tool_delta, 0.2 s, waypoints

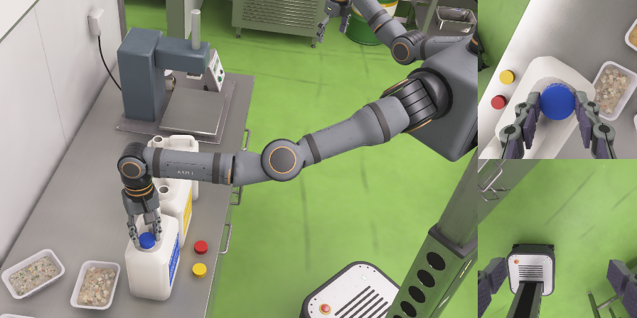R 386 925 1598, 0 100 0, 77 0 64, 106. L -164 1028 772, 7 98 -16, -92 0 -40, 39. Camera 1269, 4 70 72, 100 -6 0

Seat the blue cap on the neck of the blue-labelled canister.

R500500500500500500501 L500500503495500531491
